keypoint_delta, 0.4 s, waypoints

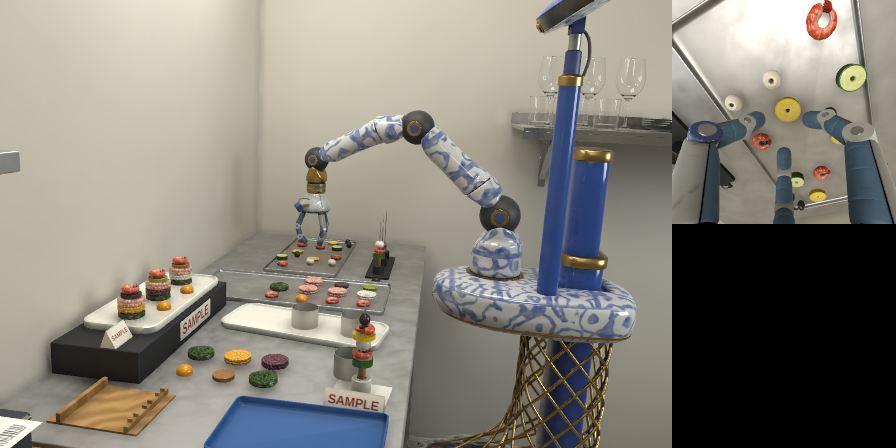R -48 424 1855, 1 100 0, -45 1 89, 48, tips 0 -32 146, 27 16 146, -28 16 146. Base. Camera 498, 1 20 98, 100 -4 0

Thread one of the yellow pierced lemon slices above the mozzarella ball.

R496555502501502498494500505t500500500i500500500m500500500 B500500500
